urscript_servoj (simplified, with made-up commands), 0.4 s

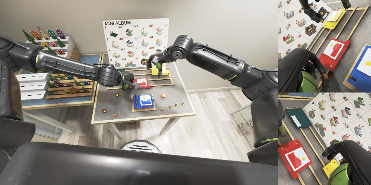R joints 76 33 -76 101 62 -66 31, 518 -43 129, -1 0 -100, 79 61 -1, 74, tips 15 2 125, 24 91 126, 6 92 125, -10 40 66, -21 39 59. L joints 98 40 -116 127 42 -61 86, 428 91 78, 0 0 -100, -95 31 -1, 4, tips 18 -33 106, 18 -59 108, 7 -45 62, -10 -43 56, -22 -41 51. Torso joints 391. Base. Head 5 57. Camera 93 6 547, 55 5 -84, 9 -100 0
right: servoj([1.3309, 0.5773, -1.3290, 1.7701, 1.0832, -1.1583, 0.5445])
right: rq_move(57)
right: set_thumb([0.015, 0.002, 0.125])
right: set_index([0.024, 0.091, 0.126])
right: set_middle([0.006, 0.092, 0.125])
right: set_ring([-0.010, 0.040, 0.066])
right: set_little([-0.021, 0.039, 0.059])
left: servoj([1.7191, 0.7003, -2.0291, 2.2110, 0.7390, -1.0589, 1.4957])
left: rq_move(245)
left: set_thumb([0.018, -0.033, 0.106])
left: set_index([0.018, -0.059, 0.108])
left: set_middle([0.007, -0.045, 0.062])
left: set_ring([-0.010, -0.043, 0.056])
left: set_little([-0.022, -0.041, 0.051])
set_torso([0.391])
set_base([0.000, 0.000, 0.0000])
set_head([0.0860, 0.9873])

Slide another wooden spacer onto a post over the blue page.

right: servoj([1.3278, 0.5780, -1.3309, 1.7713, 1.0774, -1.1563, 0.5478])
right: rq_move(56)
right: set_thumb([0.016, 0.002, 0.125])
right: set_index([0.024, 0.090, 0.125])
right: set_middle([0.006, 0.091, 0.125])
left: servoj([1.7122, 0.6002, -2.0133, 2.2605, 0.7240, -1.1173, 1.5657])
left: rq_move(255)
left: set_thumb([0.019, -0.038, 0.103])
left: set_index([0.019, -0.053, 0.105])
left: set_ring([-0.011, -0.043, 0.056])
left: set_little([-0.021, -0.041, 0.052])
set_torso([0.392])
set_base([0.000, 0.000, 0.0005])
